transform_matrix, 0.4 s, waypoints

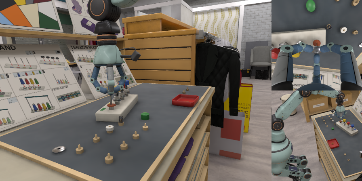R 578 50 92, 0 0 -100, 32 95 0, 21, tips 0 -19 133, 16 9 132, -16 9 133. Base. Camera 228 502 221, 48 -85 -21, -87 -49 -4
matrix: -0.949 0.315 0.000 0.578 0.315 0.949 0.005 0.050 0.001 0.004 -1.000 0.092; gripper: 0.021; thumb: 0.000 -0.019 0.133; index: 0.016 0.009 0.132; middle: -0.016 0.009 0.133
base: 0.000 0.000 0.000

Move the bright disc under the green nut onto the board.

matrix: -0.991 0.135 0.003 0.560 0.135 0.991 0.003 0.024 -0.002 0.004 -1.000 0.133; gripper: 0.006; thumb: 0.000 -0.018 0.132; index: 0.014 0.007 0.131; middle: -0.012 0.007 0.131
